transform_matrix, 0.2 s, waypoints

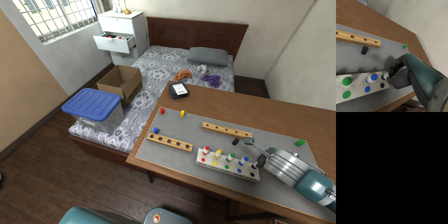R 426 -291 900, 2 -1 -100, 82 -57 2, 8, tips 15 33 124, 24 57 124, 5 54 122, -10 43 56, -22 42 51. Base. Camera 123 21 1447, 63 20 -75, 31 -95 0
matrix: 0.568 0.823 0.016 0.426 0.823 -0.568 -0.009 -0.291 0.001 0.018 -1.000 0.900; gripper: 0.008; thumb: 0.015 0.033 0.124; index: 0.024 0.057 0.124; middle: 0.005 0.054 0.122; ring: -0.010 0.043 0.056; little: -0.022 0.042 0.051
base: 0.000 0.000 0.000

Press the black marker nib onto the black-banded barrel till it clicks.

matrix: 0.567 0.824 -0.002 0.422 0.824 -0.567 -0.002 -0.289 -0.003 -0.001 -1.000 0.887; gripper: 0.000; thumb: 0.017 0.054 0.117; index: 0.022 0.048 0.121; middle: 0.005 0.048 0.121
base: 0.000 0.000 0.001
